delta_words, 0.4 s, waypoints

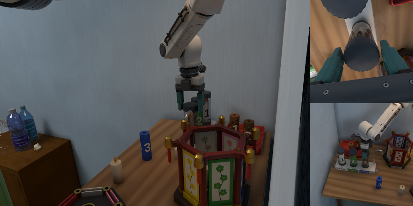R 108 308 820, 0 100 0, 87 0 -50, 67. Base. Camera 490, -3 32 95, 100 9 0

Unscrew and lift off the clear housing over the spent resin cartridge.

R right 1 cw 44 B500500500
